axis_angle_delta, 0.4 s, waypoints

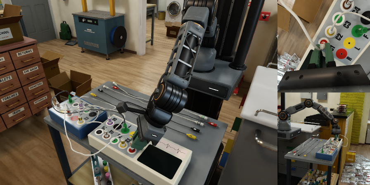R 670 37 926, 30 -35 -89, -74 -67 1, 11. Base. Camera 1004 283 1372, -69 -50 -53, -59 81 1

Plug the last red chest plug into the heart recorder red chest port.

position: -0.1 0.0 -1.1; rotation: 0.33 0.93 0.14 0.2; gripper: 0.7
base: 0.0 0.0 0.0
